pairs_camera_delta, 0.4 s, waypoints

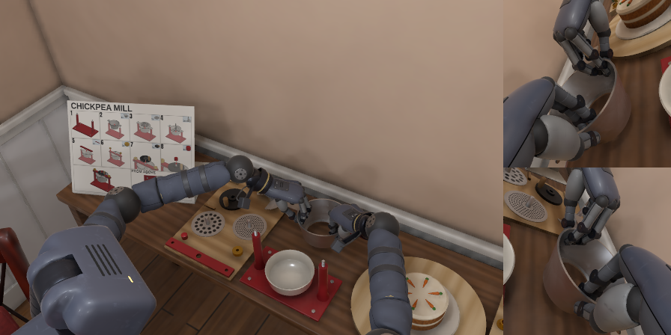R 221 176 1293, -2 58 82, -47 -73 50, 0, tips 15 38 124, 23 50 126, 6 50 124, -10 41 57, -22 41 52. L 128 138 1348, 33 72 61, -94 15 32, 0, tips 16 -41 125, 24 -54 125, 7 -54 126, -10 -41 57, -21 -41 52. Camera 1096, -9 -74 -67

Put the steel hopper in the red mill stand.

R: position x=-26 y=-30 z=-68 rotation rx=-0.2 ry=-0.3 rz=+0.2 thumb thumb_x=+4 thumb_y=+29 thumb_z=-15 index index_x=-4 index_y=-18 index_z=-8 middle middle_x=-1 middle_y=-11 middle_z=-6 ring ring_x=-1 ring_y=+1 ring_z=-1 little little_x=+0 little_y=+1 little_z=-1 | L: position x=-26 y=-30 z=-68 rotation rx=+0.1 ry=+0.0 rz=+0.0 thumb thumb_x=+3 thumb_y=-31 thumb_z=-15 index index_x=-4 index_y=+14 index_z=-6 middle middle_x=-2 middle_y=+15 middle_z=-8 ring ring_x=+0 ring_y=+0 ring_z=+0 little little_x=+0 little_y=-1 little_z=-1
